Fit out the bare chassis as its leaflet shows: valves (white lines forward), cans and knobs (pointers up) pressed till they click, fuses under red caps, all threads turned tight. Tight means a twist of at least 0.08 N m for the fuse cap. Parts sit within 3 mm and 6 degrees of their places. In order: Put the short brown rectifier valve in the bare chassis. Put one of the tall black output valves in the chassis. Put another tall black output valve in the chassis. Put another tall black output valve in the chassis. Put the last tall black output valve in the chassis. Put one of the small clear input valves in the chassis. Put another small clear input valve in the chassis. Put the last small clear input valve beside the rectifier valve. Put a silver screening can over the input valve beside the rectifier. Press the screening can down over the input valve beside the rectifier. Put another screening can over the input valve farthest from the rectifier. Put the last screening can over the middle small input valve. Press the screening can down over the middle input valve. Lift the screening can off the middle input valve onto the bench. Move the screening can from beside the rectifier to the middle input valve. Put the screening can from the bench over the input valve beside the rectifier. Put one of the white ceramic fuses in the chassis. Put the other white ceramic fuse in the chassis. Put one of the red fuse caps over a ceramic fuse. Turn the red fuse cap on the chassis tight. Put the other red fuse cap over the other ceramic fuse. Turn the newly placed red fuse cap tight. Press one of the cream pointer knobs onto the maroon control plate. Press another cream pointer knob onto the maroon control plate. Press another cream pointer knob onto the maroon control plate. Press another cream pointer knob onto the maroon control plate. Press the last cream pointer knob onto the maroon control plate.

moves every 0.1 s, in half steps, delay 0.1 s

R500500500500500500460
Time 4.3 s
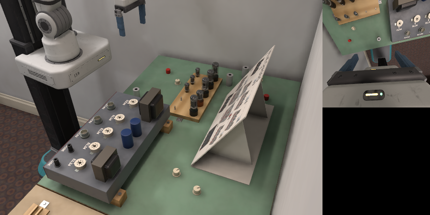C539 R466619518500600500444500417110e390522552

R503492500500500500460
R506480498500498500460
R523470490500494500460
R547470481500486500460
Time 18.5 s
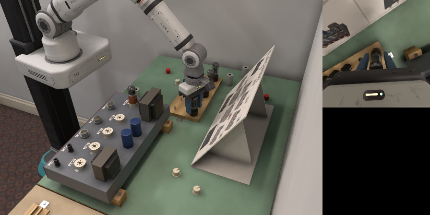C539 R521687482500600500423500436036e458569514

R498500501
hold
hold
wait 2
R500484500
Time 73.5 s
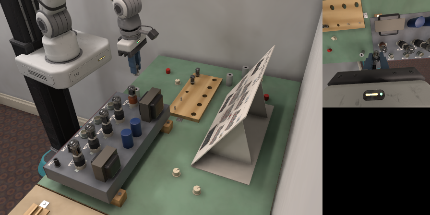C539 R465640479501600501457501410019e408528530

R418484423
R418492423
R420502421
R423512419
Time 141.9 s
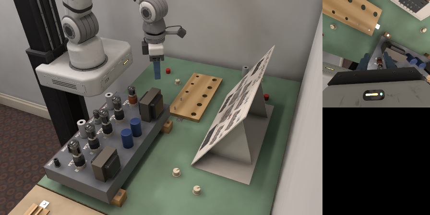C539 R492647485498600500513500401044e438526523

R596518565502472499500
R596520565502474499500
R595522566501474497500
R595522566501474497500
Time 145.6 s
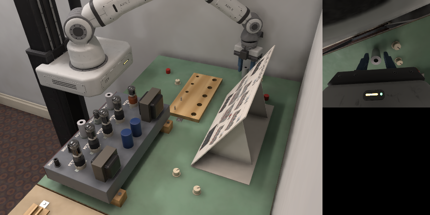C539 R583691548500600499576500435037e506583543

R500498500500500500467
hold
hold
hold
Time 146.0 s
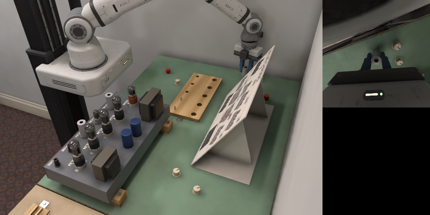C539 R584691548500600499576500435027e506583543

R500500500
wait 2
R497484499
R492466495
R471446483500504500500
R448436469500510500500
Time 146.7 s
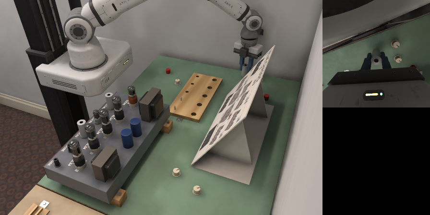C539 R581685546500600499576500435027e503577542

R429434457500516500500
R416442451500520500500
R408450446501522502500
R406454443501522502500
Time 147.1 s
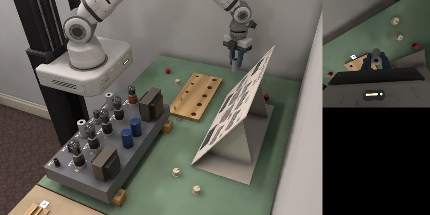C539 R564673536500600500566500425027e491558537

R406456443499524503500
R406458443498526501500
R404460444498526501500
R403460442501526502500
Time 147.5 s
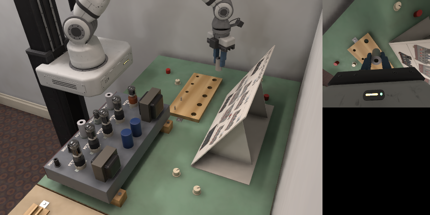C539 R544664524500600499552499414027e476544531

R405460441501528502500
R405462441501528502500
R405464441499528503500
R405464441498530501500
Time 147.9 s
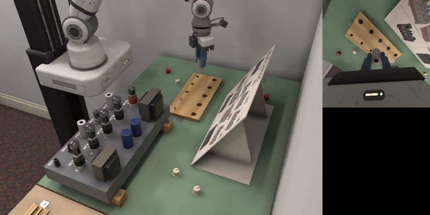C539 R524656512500600500533500406027e460534527

R405464441498530501500
R404464439500530500500
R406464438501528502500
R406466438499528503500
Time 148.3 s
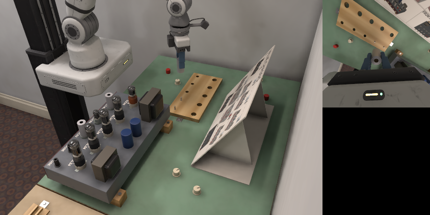C539 R504649500500600501512501401027e442527525

R406468438499528503500
R403468437498528501500
R403468437498528501500
R403470437499528503500
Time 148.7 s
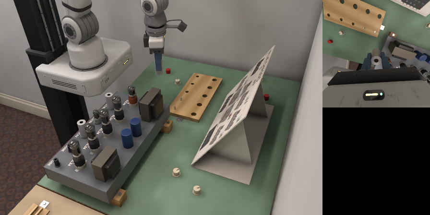C539 R484642487500600500492500400027e427523528

R404472435499526503500
R404474435499526503500
R402476436499526503500
R401480434499524503500
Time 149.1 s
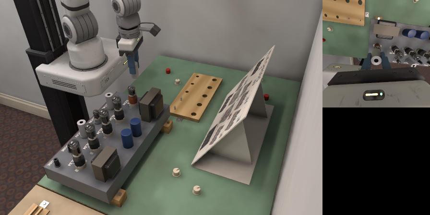C539 R464637474499600501473501404027e419522531

R400486432498522501500
R403496433498520501500
R408512437499516503500
R415530442499510503500
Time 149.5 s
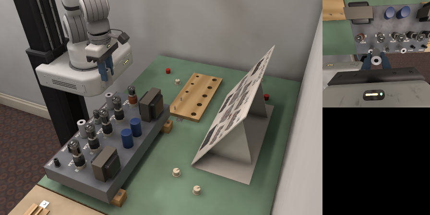C539 R444637461499600501459500409027e417522529

R441550457
R465560474
R485552488500500500500
R494534494
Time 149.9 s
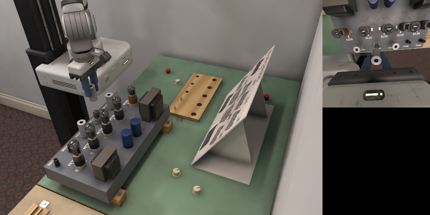C539 R435647455499600501457500410027e418524518

R499514498
hold
hold
hold
hold
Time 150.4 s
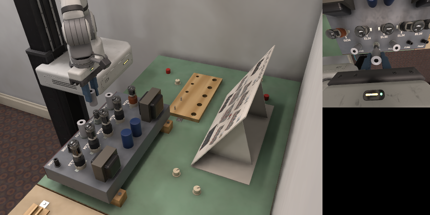C539 R435649455499600501457500410027e419524517

R502516499
R503532501
R502538499
R500534500
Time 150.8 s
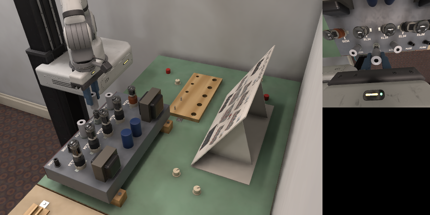C539 R435654455499600501457500410027e420525512

R499534503
R500534500
R500530500
R500522500
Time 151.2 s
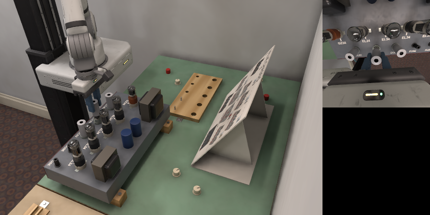C539 R435661455499600501457500410027e422527506

R498512501
R500504500
hold
hold
hold
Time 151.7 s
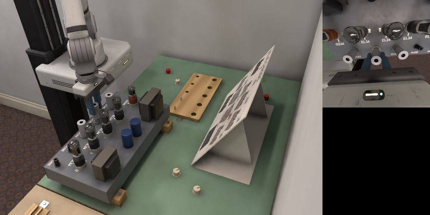C539 R435663455499600501457500410027e422528505

R499502498
R497504499
R498514501
R498522501
R500522500
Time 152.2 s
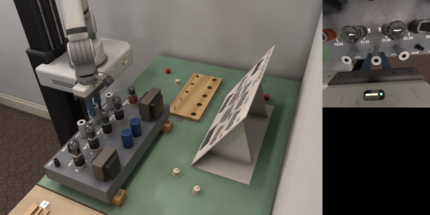C539 R435665455499600501457500410027e422529502

R500516500
R500514500
R500514500
R500520500
